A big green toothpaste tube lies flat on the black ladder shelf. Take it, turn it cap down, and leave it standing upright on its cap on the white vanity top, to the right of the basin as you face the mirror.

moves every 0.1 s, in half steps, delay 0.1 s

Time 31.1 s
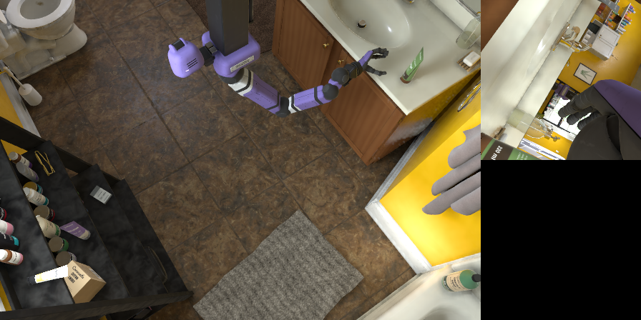C567 R656876525598514487514492599075t515503622i521593622m504593623r488593619l472593603e543916493

done
